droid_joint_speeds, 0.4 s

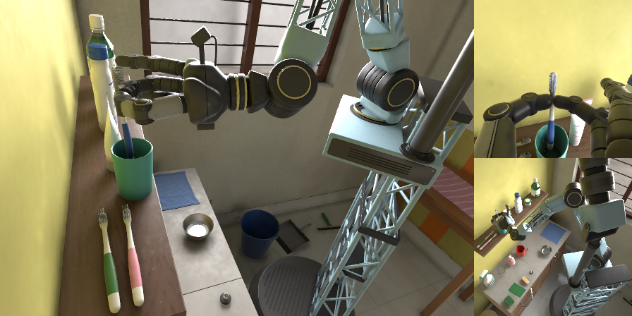R joints -40 31 37 115 47 -67 50, 502 686 1579, 86 50 -12, 50 -87 -3, 0, tips 0 -13 158, 30 94 177, 0 10 159, -30 101 174. Torso joints 872. Camera 177 1021 1787, 26 -78 -57, -91 -40 13

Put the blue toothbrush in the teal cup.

[0.01, 0.10, 0.00, -0.03, 0.05, 0.07, -0.02, 1.00, 0.000, 0.000, 0.000, 0.000, 0.000, 0.000, 0.000, 0.000, 0.000, 0.000, 0.000, 0.000, 0.000]
